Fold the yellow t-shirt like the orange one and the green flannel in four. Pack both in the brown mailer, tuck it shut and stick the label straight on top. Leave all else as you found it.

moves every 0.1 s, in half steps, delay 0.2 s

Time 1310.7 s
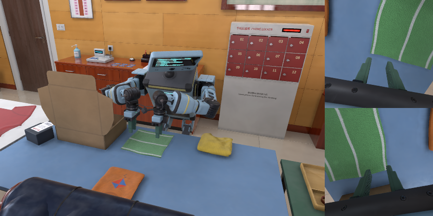C524 R459664532498600493470493405035e416631595 L496665520498600493531507595035e568632545

hold
hold
hold
hold
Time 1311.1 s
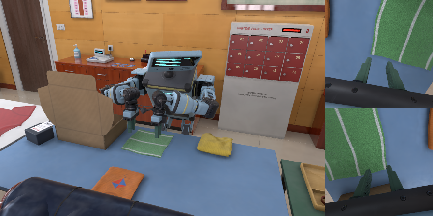C524 R458664532498600493470493405035e415631595 L495665520498600493531507595035e567632545

hold
R496526493504500499503e500496500 L493524493504500499503e493496501
R489550486510500496504e504504499 L486550486508500497504e480500500
R486560483513502496500e508518497 L483560483511500497500
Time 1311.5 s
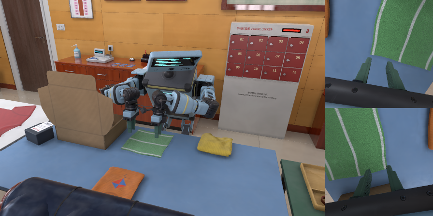C524 R458666531498600495470494405038e415631595 L495667519498600495531506595037e566631545

R489562486511502497500 L486560486511500497500
R491560492508500497500 L490558490510500499500
R494560494507500499500 L491560494508500497500
R494562494504502499500 L491560494
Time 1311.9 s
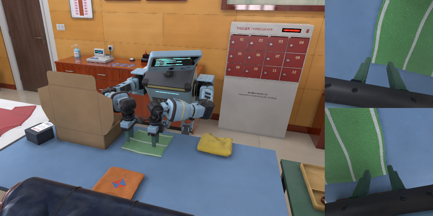C524 R455678529501600503469503405039e417634594 L492679517501600502531498595039e562634546

R496558496 L496556496
R496536499 L497534497
hold
L500500500
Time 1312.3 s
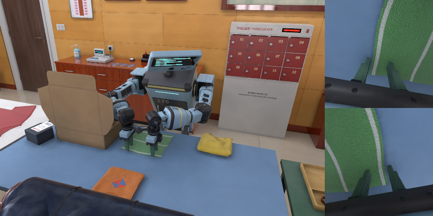C524 R454690528502600505468506405039e418641593 L490691516502600505531494595039e558641547

hold
hold
R500502500 L500502500
R501504501 L500506500
R501508501 L500508500
